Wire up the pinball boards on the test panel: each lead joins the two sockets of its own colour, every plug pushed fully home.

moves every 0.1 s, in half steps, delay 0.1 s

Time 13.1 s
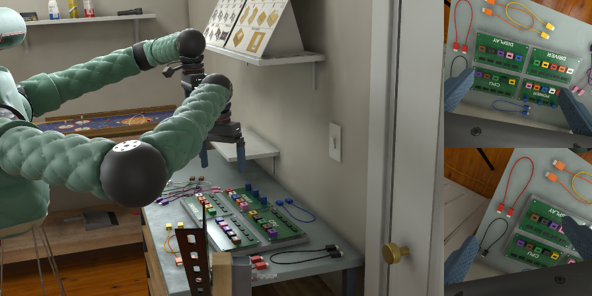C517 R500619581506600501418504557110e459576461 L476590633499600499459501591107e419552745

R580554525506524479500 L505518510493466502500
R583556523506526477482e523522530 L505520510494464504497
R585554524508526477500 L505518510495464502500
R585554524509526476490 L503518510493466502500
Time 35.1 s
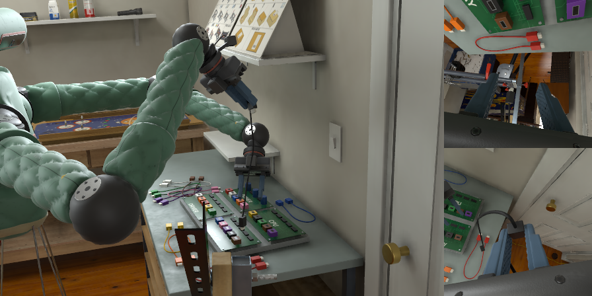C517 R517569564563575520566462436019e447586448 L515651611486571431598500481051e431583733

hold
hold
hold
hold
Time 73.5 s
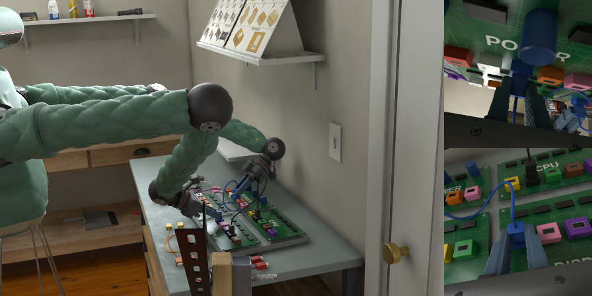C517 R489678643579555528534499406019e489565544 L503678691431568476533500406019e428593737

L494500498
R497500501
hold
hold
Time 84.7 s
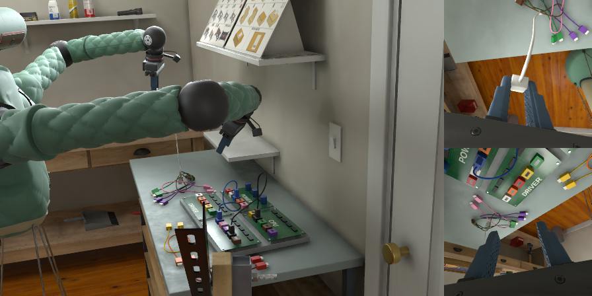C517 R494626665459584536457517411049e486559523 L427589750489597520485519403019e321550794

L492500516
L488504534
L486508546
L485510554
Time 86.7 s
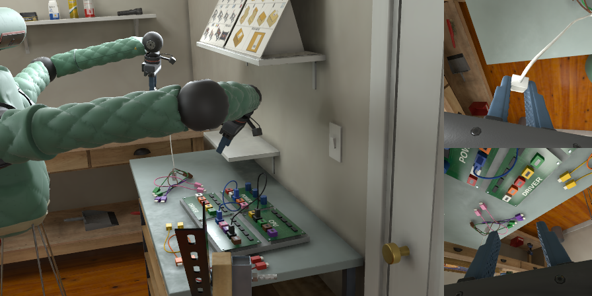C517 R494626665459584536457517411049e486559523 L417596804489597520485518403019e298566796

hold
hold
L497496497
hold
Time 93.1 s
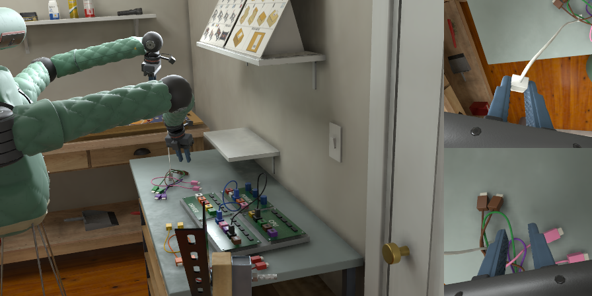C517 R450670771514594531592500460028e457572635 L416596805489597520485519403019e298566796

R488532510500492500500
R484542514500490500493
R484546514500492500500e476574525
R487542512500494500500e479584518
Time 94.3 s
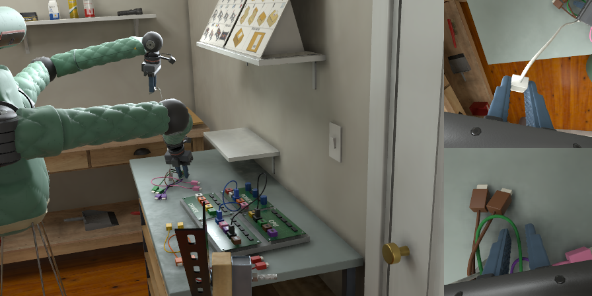C517 R447689776511594532595500468021e454590639 L416596805489597520485519403019e298565796

R499496497500500500479
hold
hold
hold
hold
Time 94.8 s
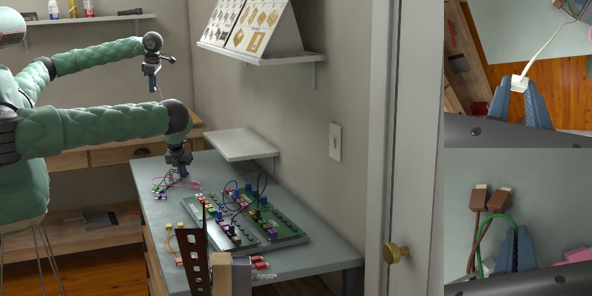C517 R447689776511594532595500468003e454591639 L416596805488597520485519403019e298565796

R499490496
R501484496
R501476498
R502470501
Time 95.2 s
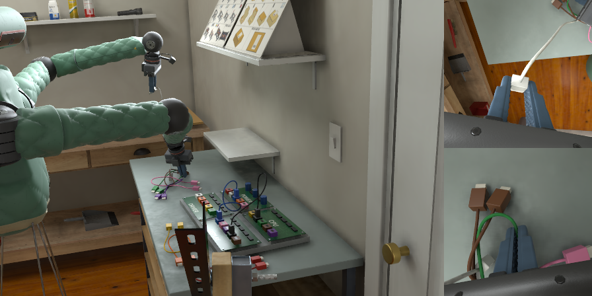C517 R447688776511594532595500468003e454590639 L416596805489597520485519403019e298565796

R503468503
R507472505
R514480509
R519488513
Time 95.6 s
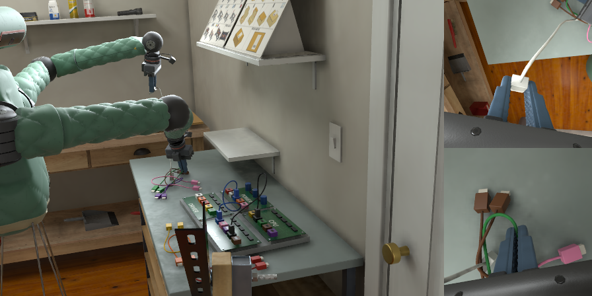C517 R448682777511594532595500468003e454587639 L416596805489597520485519403019e298565796

R522494516
R524494517
R524494517
R520494516e469556527
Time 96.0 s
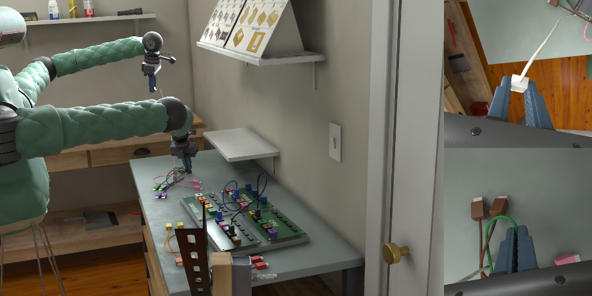C517 R453681781511594532595500468003e452589642 L416596805489597520485519403019e298565796

R515494512e472568518
R513496505e474564518
R506496500e475540516
hold
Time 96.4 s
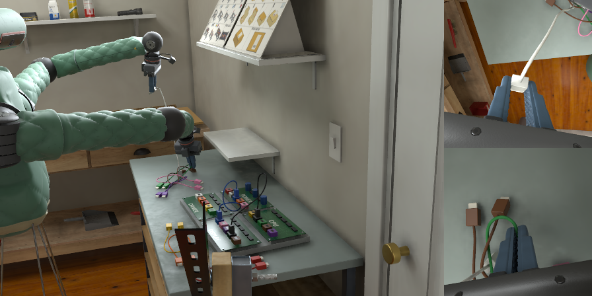C517 R458681785511594532595500468003e450598642 L416596805489597520485519403019e298565796

hold
hold
hold
R501494496 L493498495
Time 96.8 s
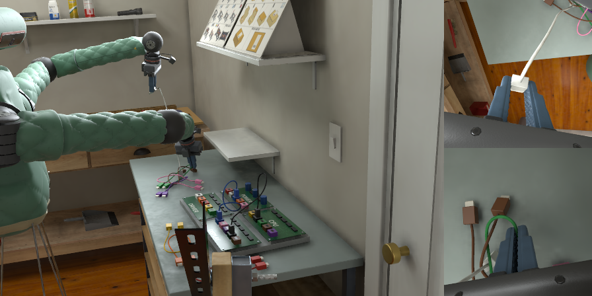C517 R458681784511594532595500468003e450599642 L416596805489597520485519403019e298565796

L486500497
R505492493 L477502498
R507490492 L471504498
R509490493 L465504498
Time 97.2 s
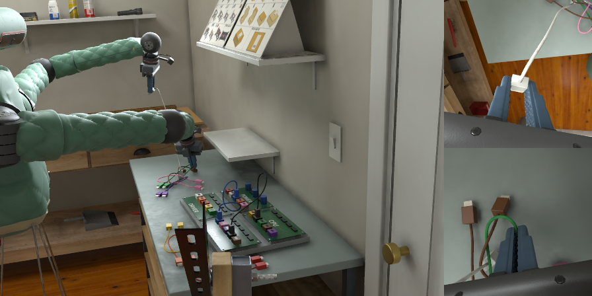C517 R458681784511594532595500468003e450598642 L414597805489597521485519403019e296567795

R509490493 L462506499
R510490491 L462506499
R510490491 L464506500
R512492491 L462506499
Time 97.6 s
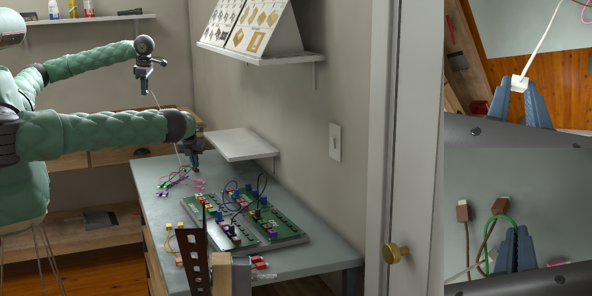C517 R461679783511594532595500468003e452597640 L405600806489597521485519403019e287573794

R512492491 L462508499
R511492493 L462508499
R509490493 L463506497
R510490491 L462506499
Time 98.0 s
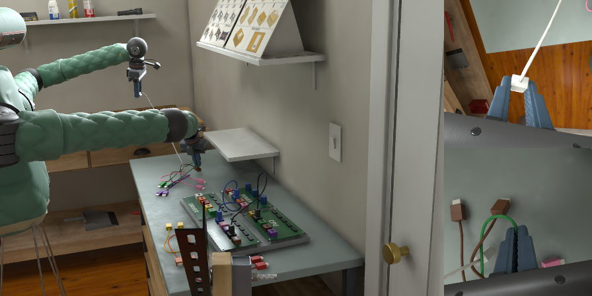C517 R463678782511594532595500468003e453597639 L398602806489597520485519403019e281577793

R507492492 L464506500
R506492494 L465506498
L467506499
L475504499
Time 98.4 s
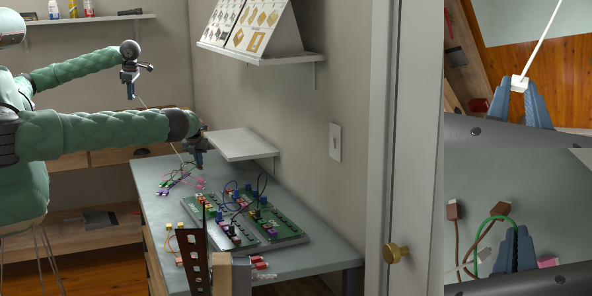C517 R465677781511594532595500468003e454597638 L390604807489597520485519403019e274582791

R499496496 L484500498
R499496496
L498496495
hold
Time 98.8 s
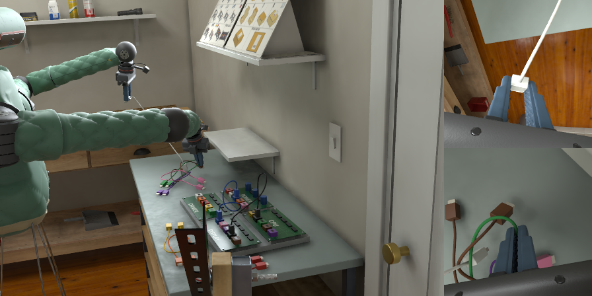C517 R466677781511594532595500468003e454597638 L387605807489597520485519403019e271584790

hold
hold
hold
hold
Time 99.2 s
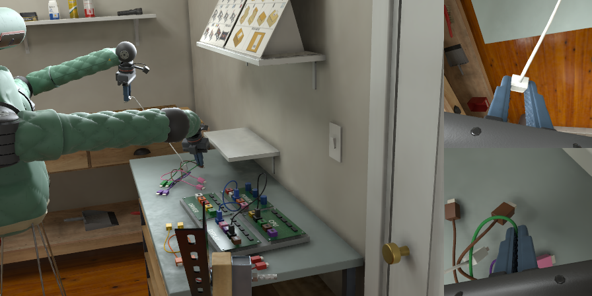C517 R466677781511594532595500468003e454597638 L387605807488597520485519403019e271584790

hold
hold
hold
L492498493
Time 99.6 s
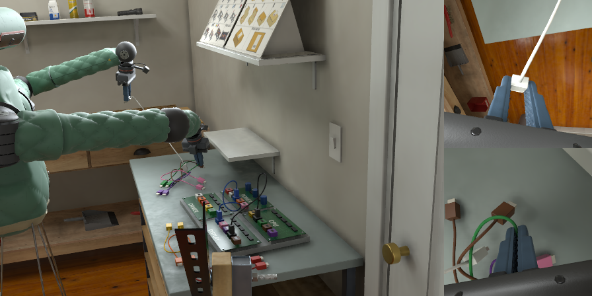C517 R466677781511594532595500468003e454597638 L387605807489597520485519403019e271584790

L485498488
L476500485e491516495
L468504478
L461506473
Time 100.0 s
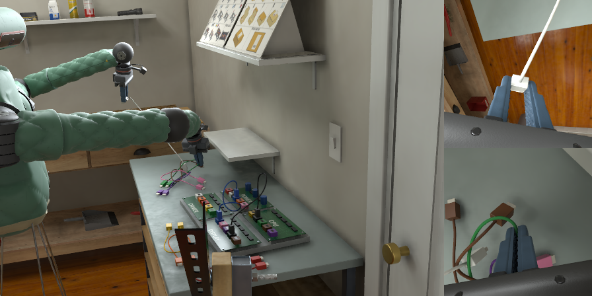C517 R466677781511594532595500468003e454597638 L382606804489597521485519403019e267588788

L459506472
L459506472
L459506472
L458506474e467510484
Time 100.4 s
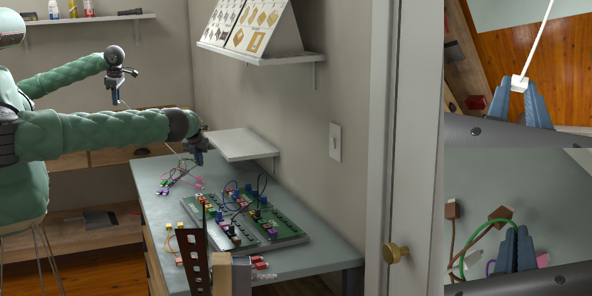C517 R466677781511594532595500468003e454597638 L373609799489597521485519403019e259594785

L459508472e466502483
L459508472e462498482
L459506472e466496481
L461504473e466496481
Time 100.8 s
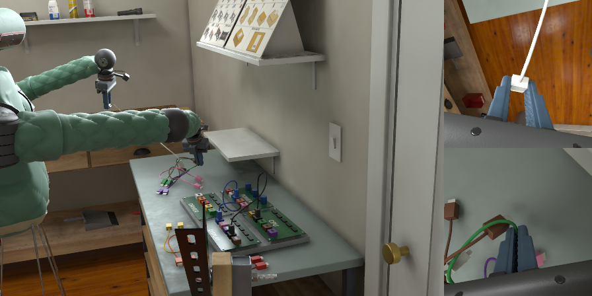C517 R466677781511594532595500468003e454597638 L366611794489597521485519403019e253595781

L464504476e466488481
L473504482e473484486
L483500488e488488493
L492498493
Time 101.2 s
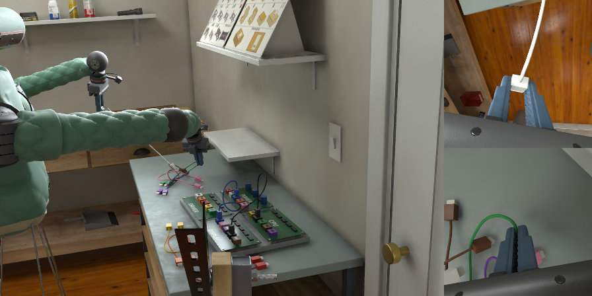C517 R466677781511594532595500468003e454597638 L359613790489597521485519403019e244593776

hold
hold
hold
hold
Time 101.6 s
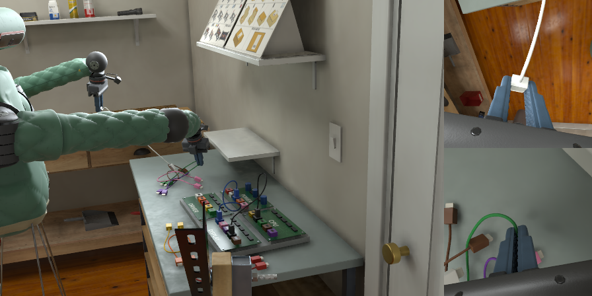C517 R466677781511594532595500468003e454597639 L358613790488597520485519403019e243593776

hold
R499502496
R499512497
R497524497
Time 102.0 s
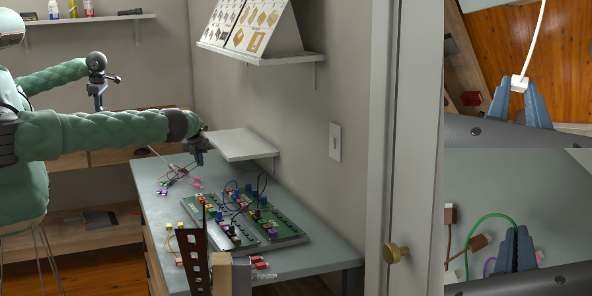C517 R466679781511594532595500468003e453598639 L358613790489597520485519403019e243593776

R497532497
R499536497
R499534496
R499526496
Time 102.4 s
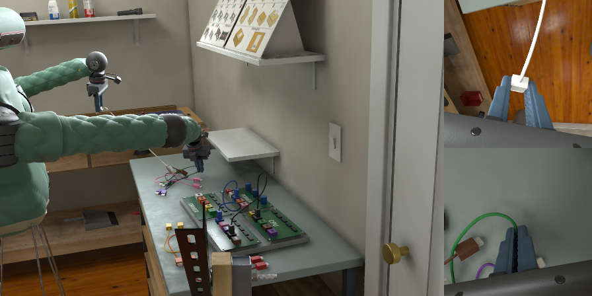C517 R466687781511594532595500468003e451603640 L358613790489597520485519403019e243593776

R499514496500500500517
hold
hold
hold
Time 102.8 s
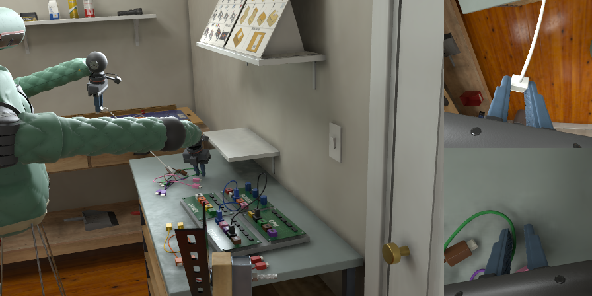C517 R466690781511594532595500468020e451604640 L358613790489597520485519403019e243593776

hold
hold
hold
R496484492
R496470488
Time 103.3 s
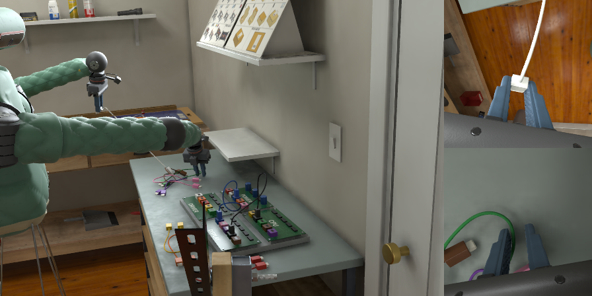C517 R466690781511594532595500468020e451604640 L358613790489597520485519403019e243593776

R495450477502502501500
R494436470502506505504
R497432461502514513500
R501436456501520520507
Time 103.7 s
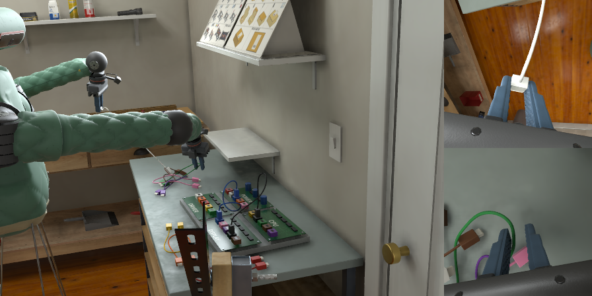C517 R465679776509594533594503465022e457598634 L358613790489597520485519403019e243593776

R506442453503524522500
R507442451502528524504 L499496497
R505444451501528526500 L503494497
R505444451499528525503 L510488495501500498500e516480510
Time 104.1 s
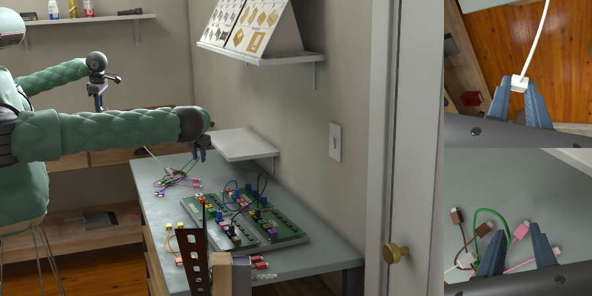C517 R466666766500594534583519448031e466593623 L359613790489597520485519403019e243593776

R505444451499528525500 L524482492499498496500e522470516
R505444451499528525504 L536478489500498494500e529462521
R507444451497526526500 L546472489501500492500e542472526
R506442453497526526500 L558464487502500490500e551484531
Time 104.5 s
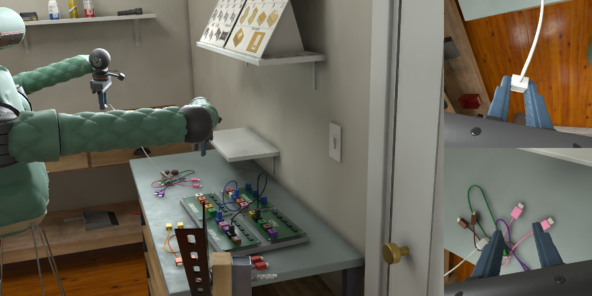C517 R468653755488593534563534430038e475590609 L366608789492598520487519403019e249587780

R507448451495528526500 L564462487500500489500
R507456451495526526503 L564462487500500489500
R507462451495526526500 L564460487502500490500
R508470450493526525500 L565462485502500490500
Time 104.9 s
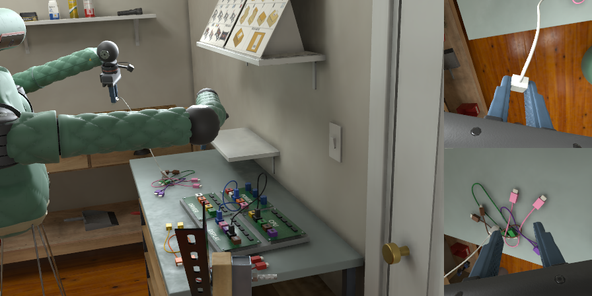C517 R470645746478591535542541419041e479589601 L379602787499598520488520403019e258584784

R507474451493526525500 L564464483500500489500
R509476452493526525503 L561470484500500489500
R509476450491526526500 L562474482502500490500
R509478452491526526500 L562478482501500492500
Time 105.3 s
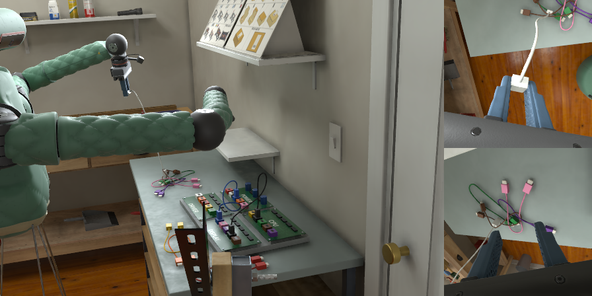C517 R472640736468588536516542411044e483590590 L394595784506598520490521403019e270580790

R508476454489526526500 L560480481501500492500
R509474452489524526500 L561482479501500492500
R506476453489522524500 L561482479501500492500
R509478452489524526503 L560482481501500492500e560478511
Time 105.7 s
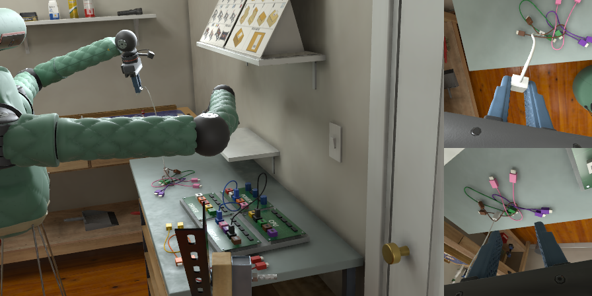C517 R474635725457583536488534407044e486591578 L409591780512597521491522403019e285576794

R509474452486524527500 L561482479501500492500
R509474450486524527504 L561480479501500492500
R507476451485522524500 L558484481500500494500
R509476452485522524500 L556482480501500492500
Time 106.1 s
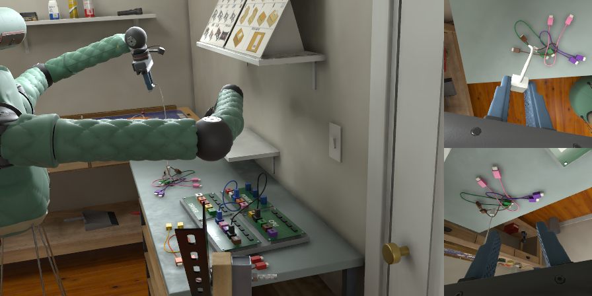C517 R476630716449578536468522408048e488591571 L421589777517596521492523403019e294573796

R509476452485520524500 L548484483501500492500
R507478456485518524500 L537488486
R506482466487514519500 L526490488499500496500
R502488477492508510500 L513492492
